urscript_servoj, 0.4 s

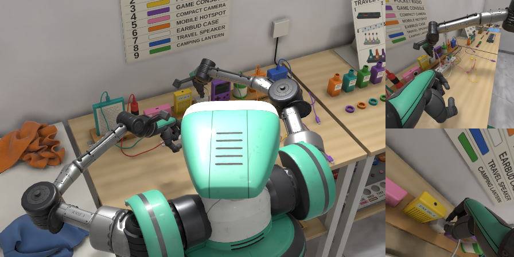R joints 108 25 -113 56 70 -53 44, 748 -238 87, 3 -22 -97, 100 -8 5, 0, tips 14 37 125, 16 57 127, 6 45 63, -10 43 56, -22 42 51. L joints 88 46 -75 114 95 -51 35, 441 -34 171, -36 -43 -83, -77 64 0, 11, tips 17 -28 107, 18 -65 108, 7 -43 74, -10 -40 66, -22 -39 60. Torso joints 199. Base. Camera -658 431 1324, 67 -31 -67, -41 -91 1
servoj([1.8830, 0.4420, -1.9770, 0.9689, 1.2198, -0.9259, 0.7682]) # right
rq_move(255) # right
set_thumb([0.014, 0.037, 0.125]) # right
set_index([0.016, 0.057, 0.127]) # right
set_middle([0.006, 0.045, 0.063]) # right
set_ring([-0.010, 0.043, 0.056]) # right
set_little([-0.022, 0.042, 0.051]) # right
servoj([1.5370, 0.8073, -1.3011, 1.9912, 1.6563, -0.8955, 0.6125]) # left
rq_move(227) # left
set_thumb([0.017, -0.028, 0.107]) # left
set_index([0.018, -0.065, 0.108]) # left
set_middle([0.007, -0.043, 0.074]) # left
set_ring([-0.010, -0.040, 0.066]) # left
set_little([-0.022, -0.039, 0.060]) # left
set_torso([0.199])
set_base([0.000, 0.000, 0.0000])

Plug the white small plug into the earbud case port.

servoj([1.9086, 0.4463, -1.9657, 0.9718, 1.2397, -0.9525, 0.7431]) # right
rq_move(225) # right
set_thumb([0.015, 0.028, 0.124]) # right
set_index([0.015, 0.066, 0.125]) # right
set_middle([0.006, 0.044, 0.067]) # right
set_ring([-0.010, 0.041, 0.059]) # right
set_little([-0.022, 0.041, 0.054]) # right
servoj([1.5358, 0.8077, -1.3017, 1.9910, 1.6561, -0.8947, 0.6116]) # left
rq_move(226) # left
set_thumb([0.017, -0.029, 0.107]) # left
set_index([0.018, -0.065, 0.107]) # left
set_ring([-0.010, -0.040, 0.065]) # left
set_little([-0.021, -0.039, 0.060]) # left
set_base([0.000, 0.000, -0.0002])
